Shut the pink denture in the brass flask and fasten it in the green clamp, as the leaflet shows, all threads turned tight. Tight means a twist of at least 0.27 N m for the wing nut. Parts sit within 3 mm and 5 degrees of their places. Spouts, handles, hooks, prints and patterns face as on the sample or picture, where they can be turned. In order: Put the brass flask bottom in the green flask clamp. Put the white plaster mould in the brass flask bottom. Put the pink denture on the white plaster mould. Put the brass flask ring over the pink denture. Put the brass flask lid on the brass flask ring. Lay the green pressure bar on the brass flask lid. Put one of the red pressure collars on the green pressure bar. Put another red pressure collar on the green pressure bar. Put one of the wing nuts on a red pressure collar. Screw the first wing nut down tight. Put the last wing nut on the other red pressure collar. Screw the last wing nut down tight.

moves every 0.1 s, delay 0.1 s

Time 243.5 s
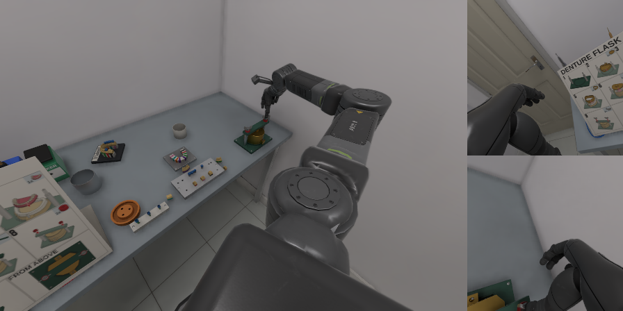C546 R546610436500600499499501600062t517500624i524577626m507578626r490540566l478539559e576552340 L373564197470594517581534452096t515512623i521394624m504394625r487393622l472396602e441534106 E440543

R506504488501493500500t510505499
R503505485501493500500t504505500
R499505484501493500500t500502501
R494505484500492500500t497499501
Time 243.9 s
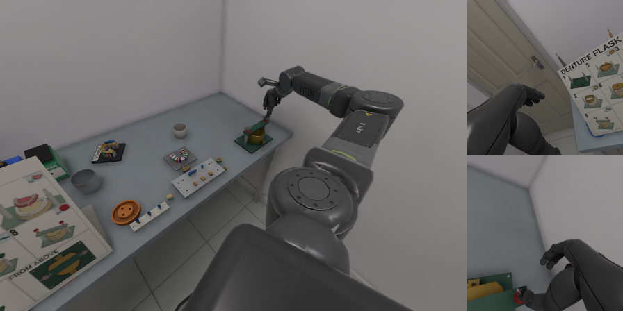C546 R549610432499600500489500599049t529514623i524577626m507578626r490540566l478539559e581551337 L373564197470594517581534452096t515512623i521394624m504394625r487393622l472396602e441534106 E440543

R490505486500492499500t495494502
R486505489500492499500t495491502
R484500495501492500500t492500501
R483499499500492500500t492503500
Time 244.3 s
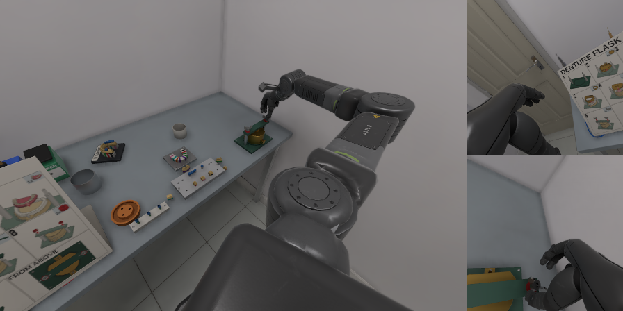C546 R545611427500600500478500598050t523512625i524577626m507578626r490540566l478539559e583551334 L373564197470594517581534452096t515512623i521394624m504394625r487393622l472396602e441534106 E440543

R484499504500492500500t494504499
R486499509500493500500
R489500512500493500500
R494500513500492500500
